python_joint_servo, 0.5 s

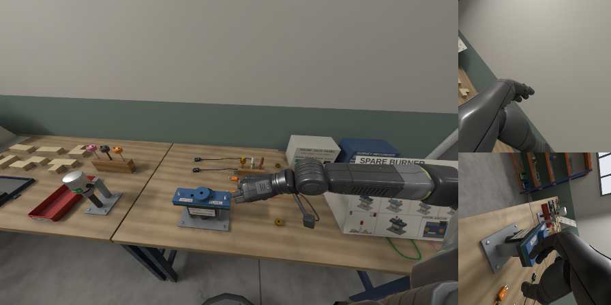R joints 91 75 -104 136 73 -27 -35, 368 -159 986, 54 10 -84, -1 99 11, 39, tips 15 20 124, 24 74 125, 6 74 125, -10 40 66, -22 39 60. L joints 24 119 35 141 -113 51 -20, 331 183 1448, 70 -71 -8, -71 -68 -19, 96, tips 15 12 123, 21 -106 124, 4 -106 125, -13 -107 122, -28 -104 102. Torso joints 325. Base. Head -15 38. Camera 82 -23 1428, 75 -20 -63, -26 -97 0
right.servo_j([1.590, 1.309, -1.817, 2.369, 1.282, -0.478, -0.603])
right.gripper.move(0.039)
right.move_thumb(0.015, 0.020, 0.124)
right.move_index(0.024, 0.074, 0.125)
right.move_middle(0.006, 0.074, 0.125)
right.move_ring(-0.010, 0.040, 0.066)
right.move_little(-0.022, 0.039, 0.060)
left.servo_j([0.422, 2.079, 0.604, 2.458, -1.977, 0.884, -0.352])
left.gripper.move(0.096)
left.move_thumb(0.015, 0.012, 0.123)
left.move_index(0.021, -0.106, 0.124)
left.move_middle(0.004, -0.106, 0.125)
left.move_ring(-0.013, -0.107, 0.122)
left.move_little(-0.028, -0.104, 0.102)
torso.move(0.325)
base.move(0.000, 0.000, 0.000)
head.move(-0.262, 0.662)

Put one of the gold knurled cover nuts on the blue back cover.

right.servo_j([1.540, 1.449, -1.854, 2.196, 1.873, -0.660, -1.193])
right.gripper.move(0.040)
right.move_thumb(0.015, 0.020, 0.125)
right.move_middle(0.006, 0.075, 0.126)
right.move_ring(-0.011, 0.040, 0.066)
right.move_little(-0.021, 0.039, 0.059)
left.servo_j([0.421, 2.081, 0.604, 2.458, -1.979, 0.884, -0.350])
